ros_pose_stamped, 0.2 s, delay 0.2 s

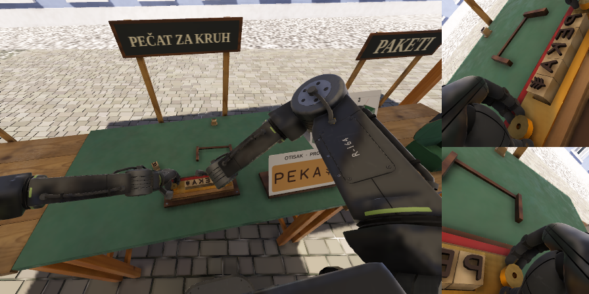R 479 -101 49, -1 0 -100, 86 -51 0, 25, tips 10 22 104, 21 58 105, 5 61 106, -8 34 50, -18 33 46. L 480 108 49, -2 1 -100, -89 45 2, 26, tips 12 -21 105, 20 -60 106, 5 -60 105, -8 -34 51, -18 -33 46. Base. Camera 133 -13 612, 68 -13 -73, -19 -98 0
right_pose: {position: {x: 0.4789, y: -0.1015, z: 0.0486}, orientation: {x: -0.868, y: -0.497, z: 0.003, w: 0.001}}
right_gripper: {position: 0.0252}
right_thumb: {thumb_x: 0.0097, thumb_y: 0.0217, thumb_z: 0.1039}
right_index: {index_x: 0.0209, index_y: 0.0579, index_z: 0.1055}
right_middle: {middle_x: 0.0052, middle_y: 0.0611, middle_z: 0.1058}
right_ring: {ring_x: -0.0080, ring_y: 0.0339, ring_z: 0.0504}
right_little: {little_x: -0.0180, little_y: 0.0330, little_z: 0.0459}
left_pose: {position: {x: 0.4796, y: 0.1083, z: 0.0491}, orientation: {x: 0.523, y: -0.852, z: -0.006, w: 0.006}}
left_gripper: {position: 0.0263}
left_thumb: {thumb_x: 0.0122, thumb_y: -0.0210, thumb_z: 0.1048}
left_index: {index_x: 0.0203, index_y: -0.0597, index_z: 0.1055}
left_middle: {middle_x: 0.0048, middle_y: -0.0602, middle_z: 0.1053}
left_ring: {ring_x: -0.0078, ring_y: -0.0336, ring_z: 0.0508}
left_little: {little_x: -0.0177, little_y: -0.0328, little_z: 0.0457}
base: {forward: 0.0000, left: 0.0000, turn_left: 0.000}

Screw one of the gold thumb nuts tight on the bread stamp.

right_pose: {position: {x: 0.4778, y: -0.1027, z: 0.0480}, orientation: {x: -0.523, y: -0.852, z: 0.004, w: 0.001}}
right_gripper: {position: 0.0280}
right_thumb: {thumb_x: 0.0124, thumb_y: 0.0207, thumb_z: 0.1050}
right_index: {index_x: 0.0204, index_y: 0.0573, index_z: 0.1055}
right_middle: {middle_x: 0.0052, middle_y: 0.0595, middle_z: 0.1058}
right_ring: {ring_x: -0.0080, ring_y: 0.0339, ring_z: 0.0546}
right_little: {little_x: -0.0180, little_y: 0.0330, little_z: 0.0490}
left_pose: {position: {x: 0.4797, y: 0.1025, z: 0.0489}, orientation: {x: 0.817, y: -0.577, z: -0.002, w: 0.012}}
left_gripper: {position: 0.0291}
left_thumb: {thumb_x: 0.0122, thumb_y: -0.0209, thumb_z: 0.1047}
left_index: {index_x: 0.0203, index_y: -0.0592, index_z: 0.1055}
left_middle: {middle_x: 0.0048, middle_y: -0.0597, middle_z: 0.1053}
left_ring: {ring_x: -0.0083, ring_y: -0.0336, ring_z: 0.0538}
left_little: {little_x: -0.0177, little_y: -0.0328, little_z: 0.0482}
base: {forward: 0.0000, left: 0.0001, turn_left: 0.000}
